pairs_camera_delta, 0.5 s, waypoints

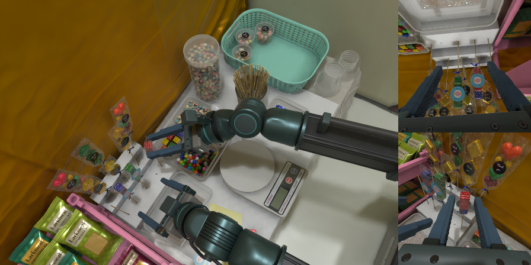R -106 31 717, -85 25 46, -4 -90 43, 33. L -103 153 720, -57 -9 82, -53 80 -28, 80. Camera 843, -12 -40 -91

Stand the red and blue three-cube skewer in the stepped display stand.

R: position x=+2 y=+7 z=+18 grip=-6 | L: position x=+2 y=+8 z=+17
